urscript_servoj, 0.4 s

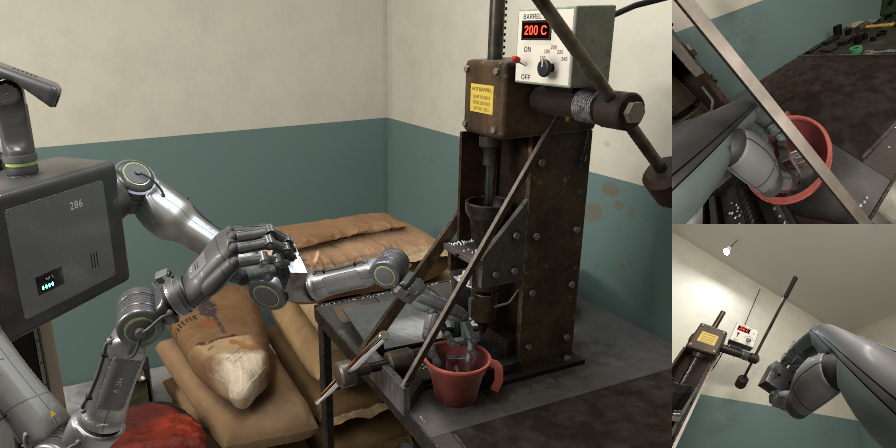R joints 33 0 123 33 -41 4, 683 -46 455, 70 69 -19, 32 -6 95, 33, tips 18 26 148, 24 78 149, 4 77 149, -15 76 144, -32 74 129. L joints 46 21 65 12 -67 33, 889 340 99, 19 -20 -96, -92 -39 -10, 33, tips 18 -21 148, 18 -91 149, 8 -51 88, -12 -47 77, -25 -47 70. Torso joints 651. Camera 1165 -909 817, -39 87 -30, 92 40 -3
servoj([0.5838, 0.0041, 2.1428, 0.5779, -0.7229, 0.0743]) # right
rq_move(181) # right
set_thumb([0.018, 0.026, 0.148]) # right
set_index([0.024, 0.078, 0.149]) # right
set_middle([0.004, 0.077, 0.149]) # right
set_ring([-0.015, 0.076, 0.144]) # right
set_little([-0.032, 0.074, 0.129]) # right
servoj([0.8094, 0.3650, 1.1416, 0.2180, -1.1641, 0.5691]) # left
rq_move(181) # left
set_thumb([0.018, -0.021, 0.148]) # left
set_index([0.018, -0.091, 0.149]) # left
set_middle([0.008, -0.051, 0.088]) # left
set_ring([-0.012, -0.047, 0.077]) # left
set_little([-0.025, -0.047, 0.070]) # left
set_torso([0.651])

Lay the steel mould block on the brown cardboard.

servoj([0.5925, 0.0124, 1.9822, 0.8903, -0.8396, -0.2203]) # right
rq_move(214) # right
set_thumb([0.018, 0.074, 0.128]) # right
set_index([0.023, 0.054, 0.140]) # right
set_middle([0.005, 0.068, 0.145]) # right
set_ring([-0.015, 0.072, 0.143]) # right
servoj([0.7285, 0.4075, 1.4325, 0.1678, -1.2175, 0.6089]) # left
set_ring([-0.012, -0.048, 0.078]) # left
set_little([-0.025, -0.047, 0.071]) # left
